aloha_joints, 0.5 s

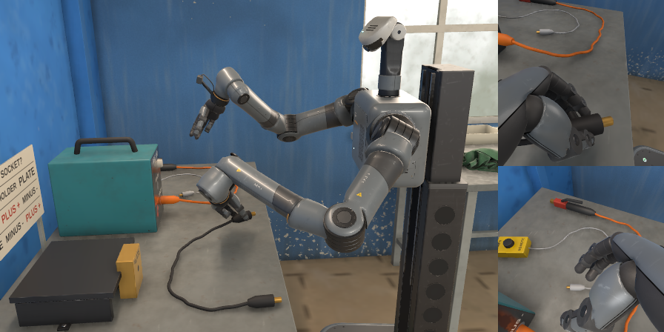R joints 57 34 -31 102 31 -115 132, 662 -148 255, 44 39 -81, 24 -92 -31, 54, tips 17 11 124, 27 82 125, 6 82 125, -13 40 66. L joints 30 49 -24 105 99 -82 1, 487 120 69, -56 -29 -77, -57 81 11, 19, tips 15 -29 123, 25 -64 125, 6 -65 124, -14 -43 56. Torso joints 581. Base. Camera 384 1364 631, 6 -95 -31, -100 -6 -2
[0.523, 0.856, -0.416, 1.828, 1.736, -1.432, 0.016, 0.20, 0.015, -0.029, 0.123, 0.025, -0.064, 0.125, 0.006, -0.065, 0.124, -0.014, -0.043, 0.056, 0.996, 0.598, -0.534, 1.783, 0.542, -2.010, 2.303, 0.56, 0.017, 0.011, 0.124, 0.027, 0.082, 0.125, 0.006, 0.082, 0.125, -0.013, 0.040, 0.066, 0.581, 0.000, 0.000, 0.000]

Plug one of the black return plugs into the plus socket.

[0.486, 0.892, -0.415, 1.932, 1.559, -1.258, 0.420, 0.05, 0.026, -0.079, 0.093, 0.023, -0.034, 0.111, 0.006, -0.040, 0.111, -0.013, -0.043, 0.056, 0.995, 0.598, -0.534, 1.783, 0.542, -2.010, 2.303, 0.57, 0.016, 0.011, 0.124, 0.027, 0.082, 0.125, 0.006, 0.083, 0.124, -0.013, 0.040, 0.066, 0.581, 0.000, 0.000, 0.000]
